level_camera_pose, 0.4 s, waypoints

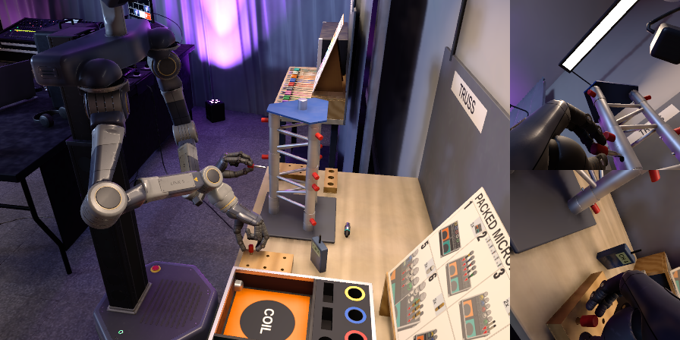R -25 798 955, 3 93 -37, 100 0 7, 27, tips 15 26 124, 24 68 126, 6 68 125, -10 40 66, -21 39 60. L -29 670 1214, 100 -3 -7, 3 100 -1, 7, tips 16 -37 124, 24 -59 125, 6 -57 125, -10 -43 56, -22 -42 51. Base. Camera 861, -1 49 87, 100 2 0
R494699489503593463600500507027t500500500i500500500m500500500r500500500l500500500 L493668554600497493503600499007t500500500i500500500m500500500r500500500l500500500 B500500500

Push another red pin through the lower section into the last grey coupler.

Ri500501500 L494668554600494498506600499000t501490497i499506498m500503499
